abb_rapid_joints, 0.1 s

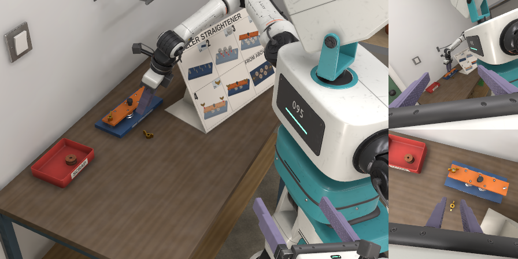R joints 46 101 -59 122 -111 67 73, 373 -512 127, 28 -24 -93, -67 -74 -1, 36. L joints -1 57 32 114 -28 91 -65, 287 242 405, -8 -99 -7, -97 9 -23, 128. Torso joints 382. Base. Camera 701 837 1157, -27 -73 -63, -94 34 0
T_ROB_R: MoveAbsJ [45.5,101.2,-58.7,122.5,-111.2,66.6,72.7], vmax, fine, tool0;
T_ROB_R: g_MoveTo 36.1;
T_ROB_L: MoveAbsJ [-0.5,56.7,31.5,114.3,-28.4,91.2,-65.0], vmax, fine, tool0;
T_ROB_L: g_MoveTo 128.0;
Set_torso [382.0];
Set_base [0.0,0.0,0.0];

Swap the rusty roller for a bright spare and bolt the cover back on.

T_ROB_R: MoveAbsJ [45.9,102.8,-59.2,125.4,-111.5,66.8,84.2], vmax, fine, tool0;
Set_base [0.1,0.0,0.0];
